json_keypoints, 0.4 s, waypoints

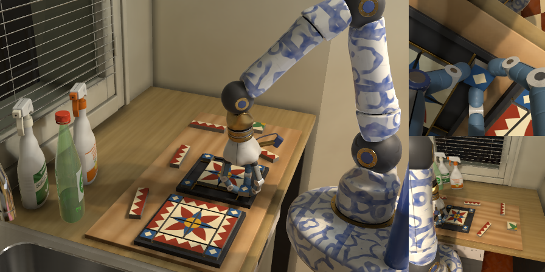R 321 146 57, -7 -15 -99, -24 96 -12, 25, tips 0 -17 146, 20 10 146, -20 10 146. Base. Camera -154 1077 725, 48 -75 -45, -83 -56 4
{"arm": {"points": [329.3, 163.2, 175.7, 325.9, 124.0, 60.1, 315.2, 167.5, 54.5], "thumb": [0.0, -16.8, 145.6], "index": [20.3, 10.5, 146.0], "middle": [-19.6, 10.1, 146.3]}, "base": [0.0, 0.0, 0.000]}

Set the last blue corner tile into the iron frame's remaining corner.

{"arm": {"points": [332.5, 165.5, 168.1, 325.5, 131.2, 52.4, 317.7, 160.5, 48.2], "thumb": [0.0, -13.9, 144.2], "index": [13.3, 8.4, 144.0], "middle": [-12.6, 8.1, 143.3]}, "base": [0.0, 0.1, 0.000]}
